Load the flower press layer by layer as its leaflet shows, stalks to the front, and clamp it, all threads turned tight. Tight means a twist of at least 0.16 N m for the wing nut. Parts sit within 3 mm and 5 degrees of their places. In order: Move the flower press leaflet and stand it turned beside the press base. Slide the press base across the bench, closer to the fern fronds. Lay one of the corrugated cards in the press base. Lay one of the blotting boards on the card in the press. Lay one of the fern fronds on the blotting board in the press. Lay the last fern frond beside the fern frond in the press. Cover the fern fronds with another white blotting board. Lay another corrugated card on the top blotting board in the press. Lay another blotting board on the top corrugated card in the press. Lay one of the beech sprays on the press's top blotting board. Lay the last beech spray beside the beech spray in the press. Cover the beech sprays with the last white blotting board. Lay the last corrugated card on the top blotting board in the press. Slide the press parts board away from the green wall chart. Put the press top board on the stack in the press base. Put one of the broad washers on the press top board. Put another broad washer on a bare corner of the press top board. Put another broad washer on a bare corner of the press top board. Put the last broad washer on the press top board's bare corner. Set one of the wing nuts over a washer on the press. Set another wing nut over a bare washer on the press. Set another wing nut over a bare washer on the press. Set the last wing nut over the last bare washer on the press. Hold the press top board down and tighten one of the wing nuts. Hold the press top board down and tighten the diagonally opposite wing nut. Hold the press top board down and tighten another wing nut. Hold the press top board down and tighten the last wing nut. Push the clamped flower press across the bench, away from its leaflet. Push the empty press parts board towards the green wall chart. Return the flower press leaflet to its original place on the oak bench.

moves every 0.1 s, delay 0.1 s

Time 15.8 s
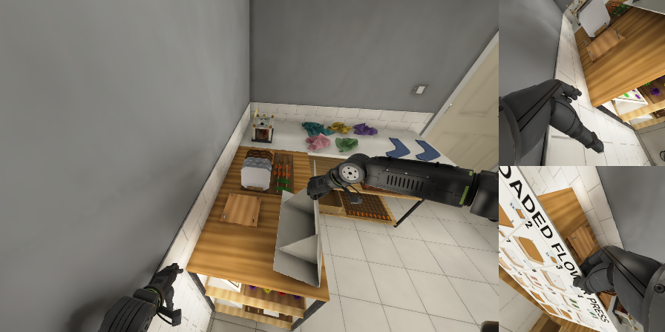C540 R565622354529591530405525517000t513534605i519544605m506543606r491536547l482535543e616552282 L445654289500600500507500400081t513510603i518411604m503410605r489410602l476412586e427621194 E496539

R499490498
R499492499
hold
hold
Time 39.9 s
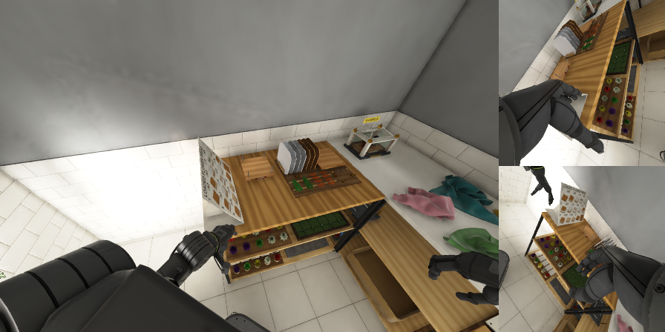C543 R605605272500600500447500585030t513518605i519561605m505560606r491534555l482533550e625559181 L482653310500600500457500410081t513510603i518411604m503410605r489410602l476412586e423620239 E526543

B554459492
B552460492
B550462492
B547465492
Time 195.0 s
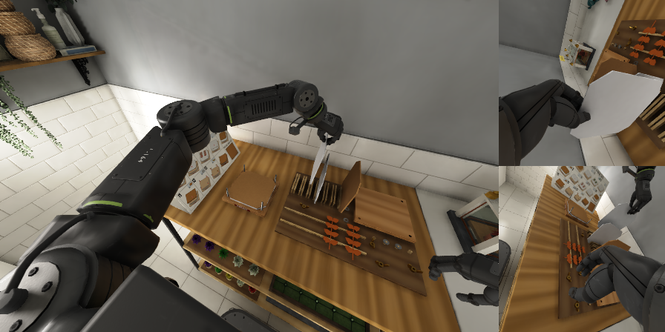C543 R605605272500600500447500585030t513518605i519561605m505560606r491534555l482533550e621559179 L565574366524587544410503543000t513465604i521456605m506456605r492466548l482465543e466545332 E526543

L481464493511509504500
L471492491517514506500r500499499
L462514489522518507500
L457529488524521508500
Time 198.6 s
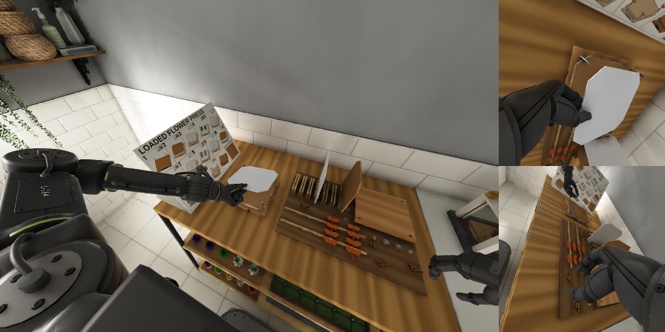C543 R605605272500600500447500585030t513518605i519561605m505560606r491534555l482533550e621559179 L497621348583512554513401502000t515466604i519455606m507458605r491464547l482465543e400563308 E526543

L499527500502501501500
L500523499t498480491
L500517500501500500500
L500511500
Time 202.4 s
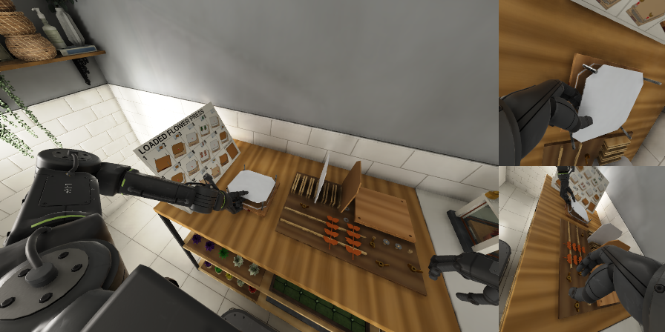C543 R605605272500600500447500585030t513518605i519561605m505560606r491534555l482533550e621559179 L497631348581519555524403498013t513473605i520447606m507450605r491466552l482467547e404566312 E526543

Li500501500m499497501r500500502l500500501
L499500499497500501500m499496501
L498501498492500503500m498496501r500500502
L498501497487499506500r500500502l500500501
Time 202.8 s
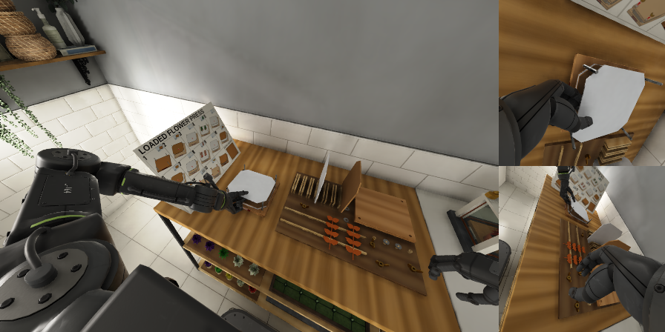C543 R605605272500600500447500585030t513518605i519561605m505560606r491534555l482533550e621559179 L497631348581523554526403502013t513474605i520447606m505449605r492466554l482467548e404565313 E526543

L497502495483499508500m499496501
L497502494482500509500
L497501492483500508500l501500501
L496500490487500506500m501501500e507490506
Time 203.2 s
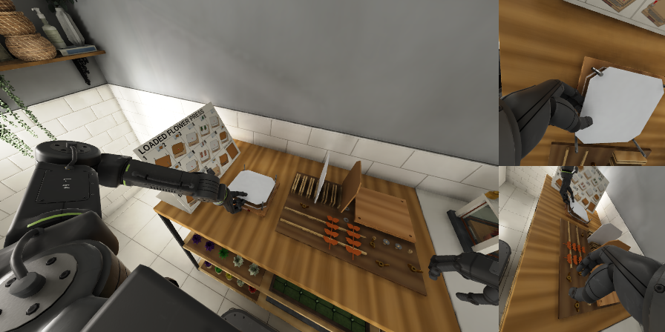C543 R605605272500600500447500585030t513518605i519561605m505560606r491534555l482533550e621559179 L495633346577542548535409522015t513474605i520447606m504445606r492466555l482467549e406561315 E526543

L495500487492500504500m501502500
L494500486l500501500
L494500487
L495500490
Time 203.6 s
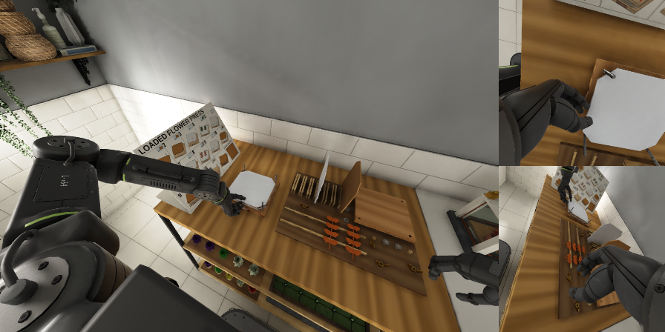C543 R605605272500600500447500585030t513518605i519561605m505560606r491534555l482533550e621559179 L494633341576547545538412528014t513474605i520448606m505447606r492466555l482467550e406560315 E526543

hold
hold
L499500499
hold
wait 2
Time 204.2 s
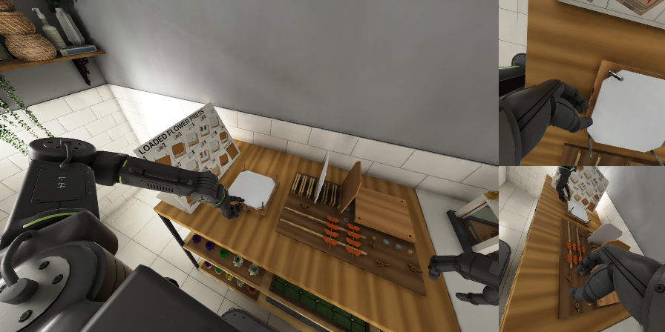C543 R605605272500600500447500585030t513518605i519561605m505560606r491534555l482533550e621559179 L493634340576548545538412528014t513474605i520448606m505447606r492466555l482468550e405560314 E526543

L499496497
L498494495
L497491494
L496490493
L496490493
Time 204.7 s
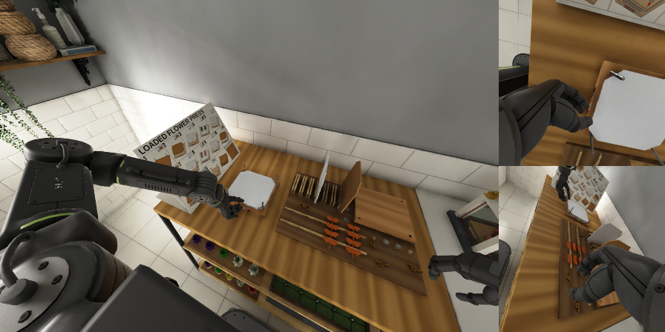C543 R605605272500600500447500585030t513518605i519561605m505560606r491534555l482533550e621559179 L492631339576548545538412528014t513474605i520448606m505447606r492466555l482468550e403559312 E526543

L496491493
L498494495
hold
hold
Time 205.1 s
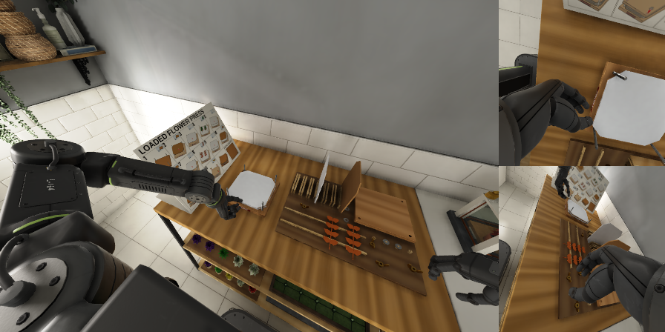C543 R605605272500600500447500585030t513518605i519561605m505560606r491534555l482533550e621559179 L491629337576547545538412528014t513474605i520448606m505447606r492466555l482468550e402559311 E526543

hold
Lt503498500i500496500
L499499499t522490497i502480501m501490503r500500504l500500501
Lt538474487i503454493m501464503r499492529l500500512
Lt538460474i502444482m499440491r495457545l493481534
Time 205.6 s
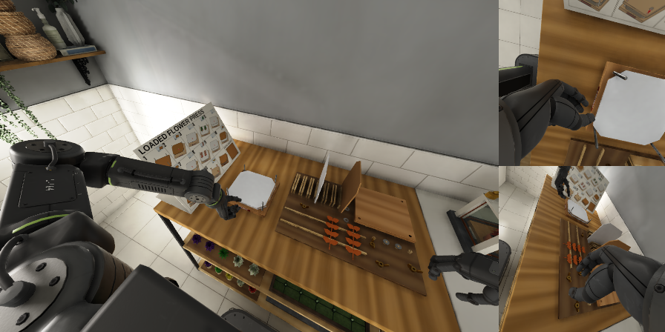C543 R605605272500600500447500585030t513518605i519561605m505560606r491534555l482533550e621559179 L491629337576548545538412528021t534465603i522427607m506435609r491467563l482468553e402559311 E526543

Lt519454464i500455477m498442482r494421527l486445531
Lt497461467i499475482m498461480r495425502l482435512
Lt492478481i500490490m499483488r498455485l489450491
Lt495492494i499500500m499496497r500488492l497480489
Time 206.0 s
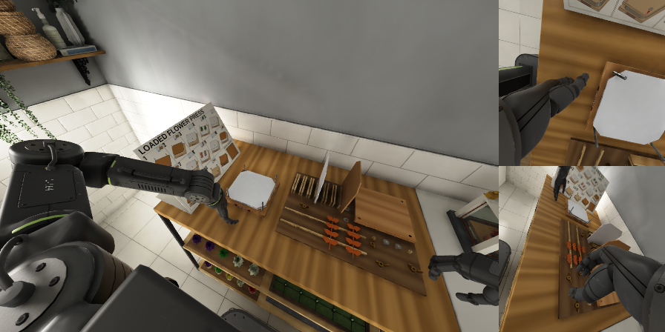C543 R605605272500600500447500585030t513518605i519561605m505560606r491534555l482533550e621559179 L491628337576547545538412528023t552416564i522381583m504381596r486387590l466406580e402559311 E526543

Lt499505504i494519515m499512506r500504503
Lt494518511i491544523m499552508r502537514l502516509
Lt484530510i494564516m500578483r504572497l509551507
Lt474537501i498557505m502565462r505571466l514563482
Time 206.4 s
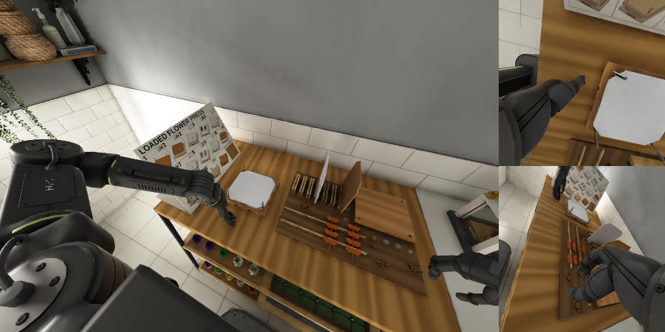C543 R605605272500600500447500585030t513518605i519561605m505560606r491534555l482533550e621559179 L491629337576548545539412528000t543431574i514423607m504432603r487423601l469421587e402559311 E526543

Lt476531494i500535498m501531461r505543458l512547467
Lt485520494i501514497r502512472l508517468
Lt493509497i500505499m500501493
Li501504499r500500495l501500494
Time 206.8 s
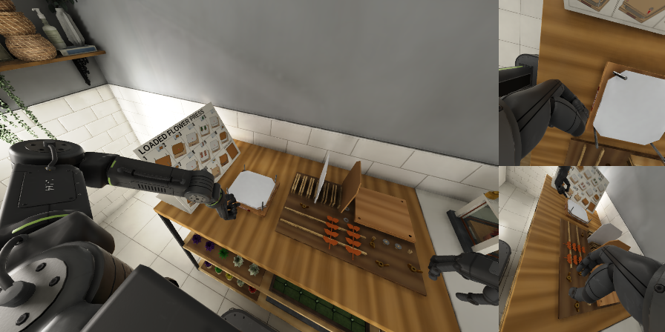C543 R605605272500600500447500585030t513518605i519561605m505560606r491534555l482533550e621559179 L491629337576548545538412528000t520461569i514458605m505463564r492467560l481468552e402559311 E526543

L499498501499498499500t497502499
L499494502497495498500t499502499
L498488505493489497500t499501499i500501500
L498481509488482496500t499500500
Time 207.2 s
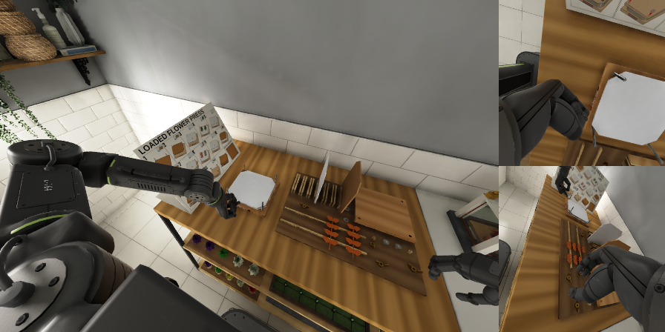C543 R605605272500600500447500585030t513518605i519561605m505560606r491534555l482533550e621559179 L491627338574548547535413534000t519463568i515460605m505463563r492466556l481468550e401558310 E526543

L497475512484475494500t499500500
L497472514482472493500
L497470515482471493500
L498470515481470493500
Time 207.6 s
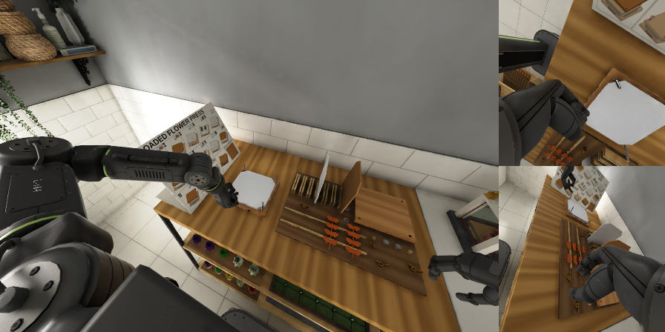C543 R605605272500600500447500585030t513518605i519561605m505560606r491534555l482533550e621559179 L490618343560554559513421560000t518463568i515461604m505463563r492466556l481468550e400556309 E526543

L498469516481470493500
L497469516481470492500
L497469516481470492500
L497469516481470492500
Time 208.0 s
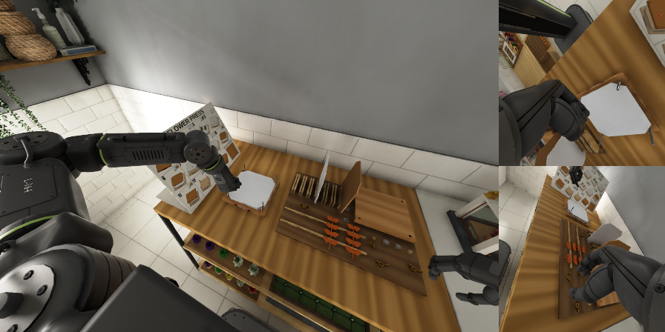C543 R605605272500600500447500585030t513518605i519561605m505560606r491534555l482533550e621559179 L488607349542564564480438576000t518463568i515461604m505463563r492466556l481468550e401553310 E526543

L497471516481470493500
L497476517481470493500e504490503
L497485517481470493500e504494504
L497498517482470493500e504499504
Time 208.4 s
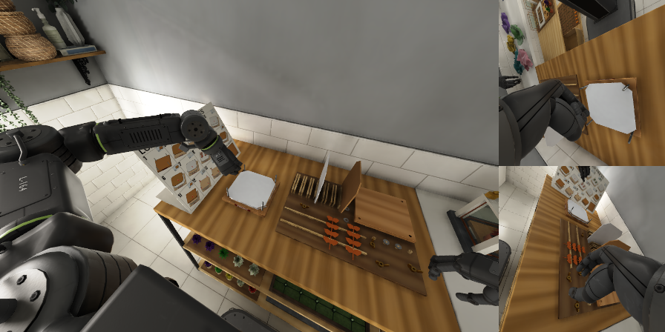C543 R605605272500600500447500585030t513518605i519561605m505560606r491534555l482533550e621559179 L487599355525577559446460574000t518463568i515461604m505463563r492466556l481468550e402551311 E526543

L497510517482470493500e505503505
L496519518481470493500e505504505
L496524518481470493500e505504505
L496526518482470492500
